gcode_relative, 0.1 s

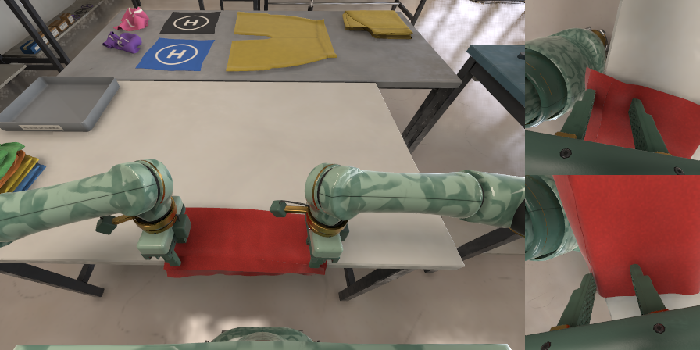R 314 -110 18, -13 0 -99, 99 -1 -13, 42. L 317 184 19, -15 -1 -99, 99 0 -15, 42. Base. Head 0 54. Camera 159 0 516, 59 0 -81, 0 -100 0

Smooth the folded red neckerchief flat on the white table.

T1 G91 G1 X-1.8 Y0.0 Z-0.4 A0.0 B-0.1 C0.3 S41.8
T2 G91 G1 X-3.6 Y0.1 Z-0.1 A0.0 B-0.1 C0.4 S41.6
